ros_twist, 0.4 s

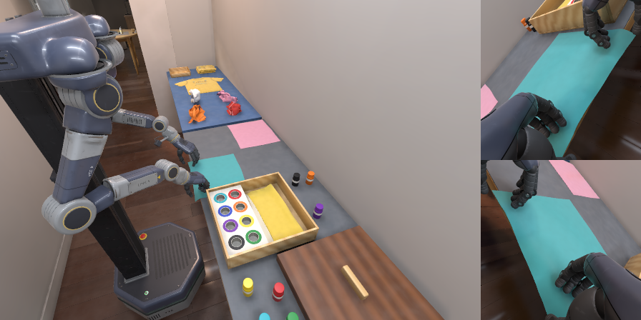R 286 -102 18, -1 -1 -100, 89 46 -1, 38, tips 15 20 124, 21 74 125, 4 73 125, -13 74 122, -28 76 109. L 294 110 18, -1 0 -100, -84 54 1, 39, tips 15 -20 125, 21 -75 126, 4 -73 125, -12 -74 122, -28 -75 109. Base. Camera 224 -819 750, 28 73 -63, 93 -37 -1

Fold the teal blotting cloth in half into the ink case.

right_twist: {linear: {x: -0.001, y: -0.001, z: -0.009}, angular: {x: 0.21, y: -0.42, z: 0.00}}
right_gripper: {position: 0.038}
right_thumb: {thumb_x: 0.000, thumb_y: 0.000, thumb_z: 0.000}
right_index: {index_x: 0.000, index_y: 0.000, index_z: 0.000}
right_middle: {middle_x: 0.000, middle_y: 0.000, middle_z: 0.000}
right_ring: {ring_x: 0.000, ring_y: 0.000, ring_z: 0.000}
right_little: {little_x: 0.000, little_y: 0.000, little_z: 0.000}
left_twist: {linear: {x: -0.002, y: 0.001, z: -0.007}, angular: {x: -0.25, y: -0.40, z: 0.00}}
left_gripper: {position: 0.038}
left_thumb: {thumb_x: 0.000, thumb_y: 0.000, thumb_z: 0.000}
left_index: {index_x: 0.000, index_y: 0.004, index_z: 0.000}
left_middle: {middle_x: 0.000, middle_y: 0.000, middle_z: 0.000}
left_ring: {ring_x: 0.000, ring_y: 0.000, ring_z: 0.000}
left_little: {little_x: 0.000, little_y: 0.000, little_z: 0.000}
cmd_vel: {linear: {x: 0.000, y: 0.000}, angular: {z: 0.000}}
